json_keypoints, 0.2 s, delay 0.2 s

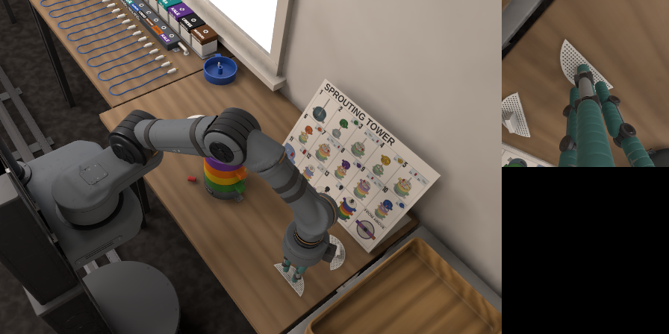R 405 -379 45, 0 0 -100, -100 -1 0, 24. Base. Camera -21 -618 1092, 41 44 -80, 79 -61 8
{"arm": {"points": [404.9, -379.3, 165.0, 427.3, -378.6, 45.0, 382.8, -378.9, 45.0]}, "base": [0.0, 0.0, 0.000]}

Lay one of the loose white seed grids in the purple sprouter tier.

{"arm": {"points": [404.6, -378.6, 143.4, 427.3, -378.2, 23.4, 382.5, -378.5, 23.3]}}
